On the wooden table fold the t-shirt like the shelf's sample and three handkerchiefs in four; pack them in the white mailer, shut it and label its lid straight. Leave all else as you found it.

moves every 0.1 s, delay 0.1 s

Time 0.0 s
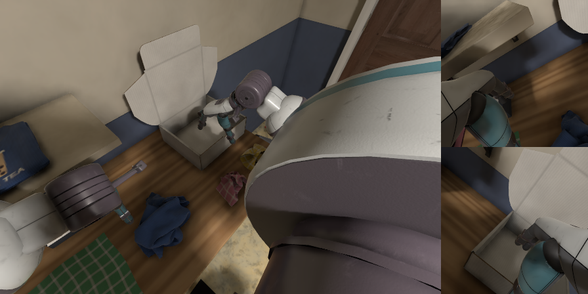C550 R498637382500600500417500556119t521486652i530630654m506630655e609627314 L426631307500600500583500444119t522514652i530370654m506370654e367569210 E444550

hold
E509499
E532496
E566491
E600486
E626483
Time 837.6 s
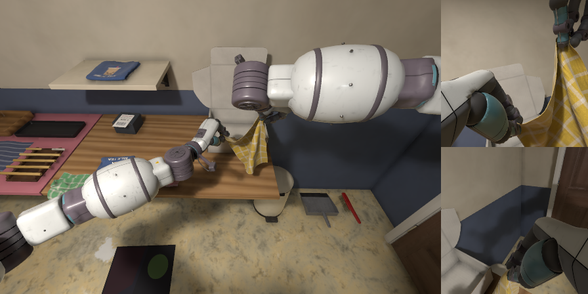C543 R540595388488584553598501520000t521548654i530563655m506560655e624537316 L506627404550564558485572433000t519453653i530440654m505441653e378606292 E500543

R504506491504499501500 L500489505504508513500t504483495
R504505490504499501500e510510493 L499489506504508513500
R504506489504498501500 L500490506504509513500
R503506489504498501500 L501490506503509513500
R503505490504499501500 L502489506504508513500e497453521
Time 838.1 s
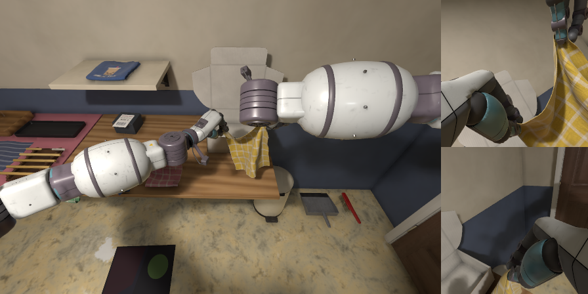C543 R541598383485580559597501523000t521548654i530563655m506560655e629541313 L506622407543570557459571443000t519452654i530440654m505441653e374588302 E500543

R503506490504499501500 L502489506504508513500e499453521
R503506489504499501500 L504489506504508513500
R503507489504499501500 L506490506503509513500
R502504489504498501500 L508488506503509513500
R502505489504498501500 L510489506503508514500
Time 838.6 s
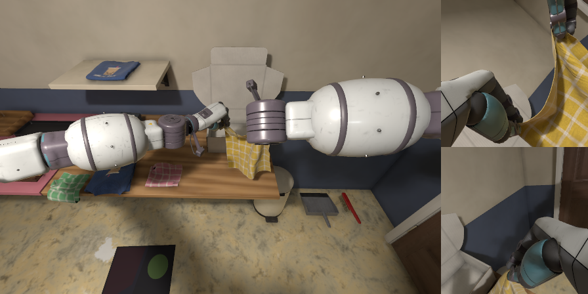C543 R543600378483575564597501525000t521548654i530563655m506560655e633544309 L507617411535575557436563456000t518452653i530440654m505441654e376565311 E500543

R502506488504499501500 L514490505502507514500
R502506489504499501500e506512494 L516489506501507515500
R502505489504499501500e506516493 L518489506501507515500
R501505489503499501500e506518493 L521490506501507515500
R500505488503499501500e505518493 L524491506501507514500
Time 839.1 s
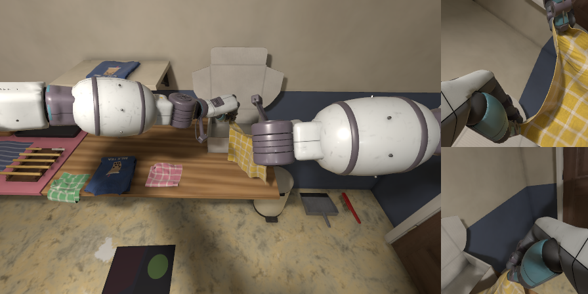C543 R544603372480570569596501527000t521548654i530563655m506560655e636551306 L514612414522579556417546469000t518452653i530440654m505441654e390536323 E500543

R500504489504499500500e505516494 L527490505501507514500
R500504489504499500500e504516494 L528491505501507515500
R499504489e503514496 L530493504501506514500
R499503490501499501500e502511496 L533492504501505513500
R497502490e501509498 L535494502501505512500
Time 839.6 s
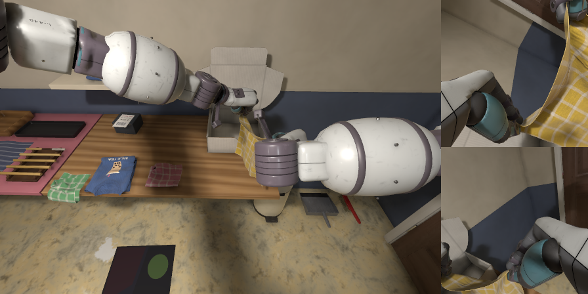C543 R543605367479566572596500529000t521548654i530563655m506560655e638559304 L527608417509582557405524480000t518452653i530440654m505441654e418509330 E500543

R497502490e499509499 L536494502501505511500
R498502492e498507499 L530496501501504509500
R498502495 L522497501501503506500
L511498501501502503500
hold
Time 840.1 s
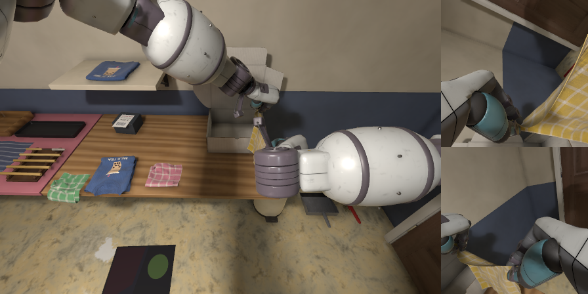C543 R542606363478566572596500529000t521548654i530563655m506560655e637562304 L542605418501581558401510488000t518452653i530440654m505440654e442497329 E500543

R499500500
hold
hold
hold
hold
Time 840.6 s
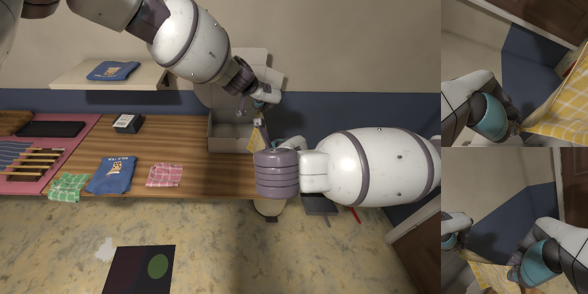C543 R542606362478566572596500529000t521548654i530563655m506560655e638562303 L542605418501581558401509488000t518452653i530440654m505440654e442497329 E500543

hold
hold
hold
hold
hold
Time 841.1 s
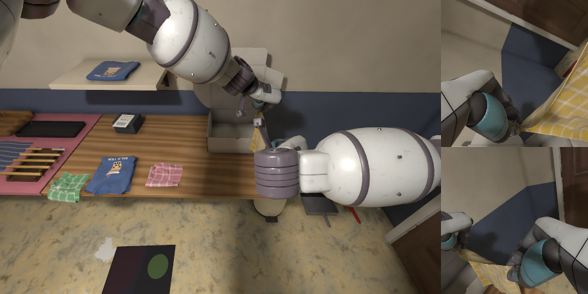C543 R542606362478566572596500529000t521548654i530563655m506560655e638562303 L542605418501581558401509488000t518452653i530440654m505440654e442497329 E500543

hold
hold
hold
hold
hold
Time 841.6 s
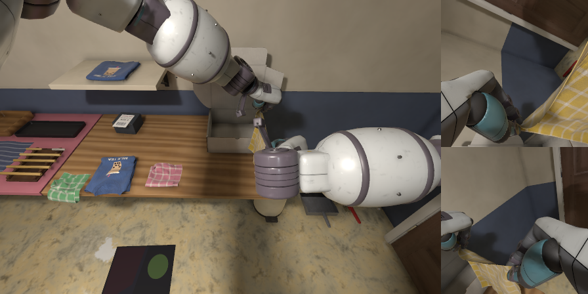C543 R542606362478566572596500529000t521548654i530563655m506560655e638562303 L542605418501581558401509488000t518452653i530440654m505440654e442497329 E500543

hold
hold
hold
hold
hold
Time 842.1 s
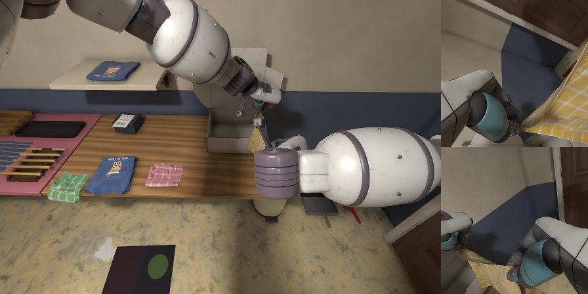C543 R542606362478566572596500529000t521548654i530563655m506560655e638562303 L542605418501581558401509488000t518452653i530440654m505440654e442497329 E500543

hold
hold
hold
hold
hold
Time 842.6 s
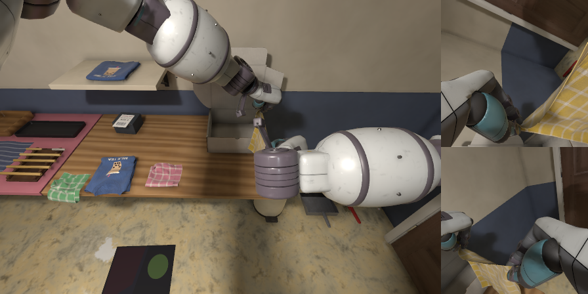C543 R542606362478566572596500529000t521548654i530563655m506560655e638562303 L542605418501581558401509488000t518452653i530440654m505440654e442497329 E500543

hold
R500501500500500502500e502506497 L501502500500500503500
R500501500500500504500e505511492 L501503500500500505500
R502502500500500507500e508516487 L503504499500500507500
R502503500500500509500e509520484 L502504500500500509500
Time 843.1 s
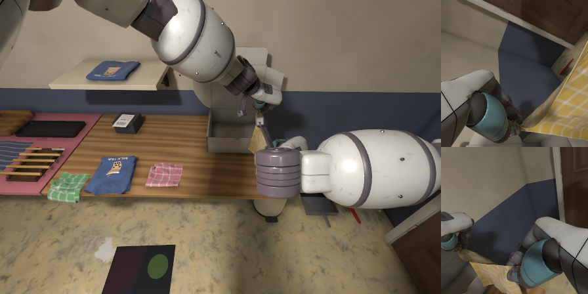C543 R542606363474565572595505529000t521548654i530563655m506560655e640565300 L542606418496581559401504489000t518452653i530440654m505440654e449493328 E500543

R502505499500500508500 L502505499500500508500e535485491
R501502499501500506500e506513489 L501502500500499506500e518494496
R499500500501500504500e503507493 L499501501500499505500e507498499
R498502500500500503500e503511493 L498504500499500505500e505502500
R499500501500500503500e503510493 L500501500500500505500e504501500
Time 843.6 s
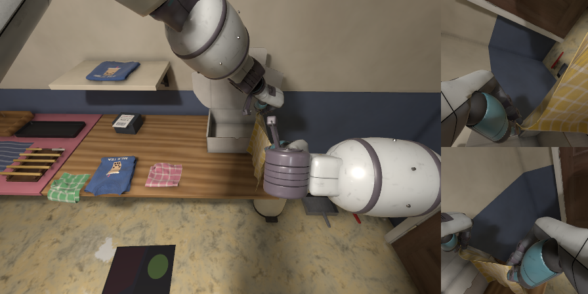C543 R542607362468562572594515529000t521548654i530563655m506560655e642572295 L542608419488580559401494488000t518452653i530440654m505440654e458490326 E500543

R501502500500500503500e503510493 L501503499499500505500e504501500
R502502500501500505500e504511490 L502503499499500506500e508500499
R502503500501500508500e506517484 L501504500500500508500
R501504499500500510500e507523480 L502506499500500510500e506508503
R501505499500500511500e507525478 L502507499500500511500e498515507
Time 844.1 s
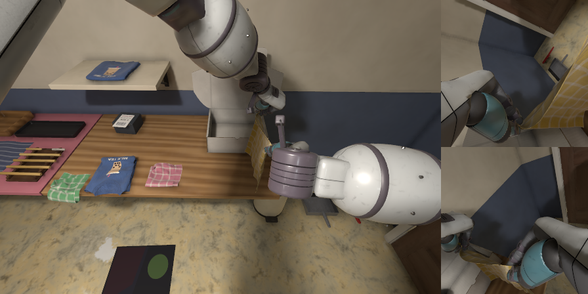C543 R542608363461558572592526529000t521548654i530563655m506560655e645580289 L542610418478578558402482488000t518452653i530440654m505440654e461491326 E500543

R501504500500500511500e506524477 L501506500500500511500e496517508
R500504500501500511500e505524476 L501505500500500511500e499516507
R500504500501500511500e504524476 L501505501500500511500e501517507
R501505499500500511500e503524476 L501506500500500511500e503518507
R501504500500500510500e502521478 L502506500500500510500e505516506
